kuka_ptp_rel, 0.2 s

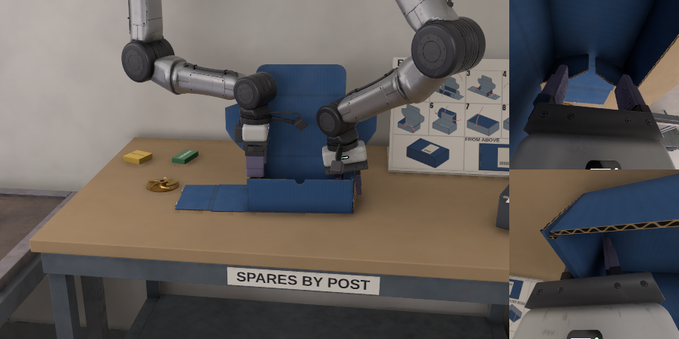R joints -22 43 -57 108 -6 -67 47, 68 -258 32, 7 -17 -98, -37 91 -18, 28. L joints 2 9 -100 99 1 -89 32, -10 -60 86, -1 -1 -100, -93 -37 1, 77. Torso joints 609. Base. Camera -1282 -699 622, 83 42 -36, 45 -89 -1

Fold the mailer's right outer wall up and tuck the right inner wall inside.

R: PTP_REL {A1 0.12, A2 0.18, A3 0.09, A4 -0.07, A5 0.29, A6 0.03, A7 -0.25}
R: GRIP(0.0)
L: PTP_REL {A1 0.00, A2 0.07, A3 -0.01, A4 0.04, A5 -0.01, A6 0.01, A7 0.00}
L: GRIP(78.0)
